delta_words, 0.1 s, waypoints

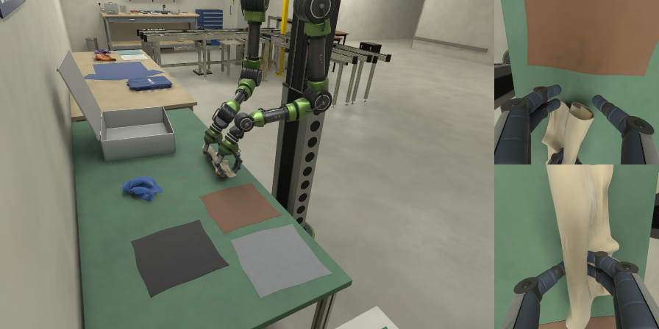R -134 762 1340, 1 100 1, 92 -1 40, 12, tips 0 -14 144, 12 15 146, -12 16 146. L -53 734 1179, 0 100 0, -88 0 -47, 46, tips 0 32 145, 12 -31 147, -12 -31 146. Base. Camera 817, 2 51 86, 100 -4 0

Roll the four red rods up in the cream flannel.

R left 11 up 33 away 7 tipaway 0 close 12t500507498i500494498m500493498 L right 0 open 1t500500499i500499500m500500500 B500500500
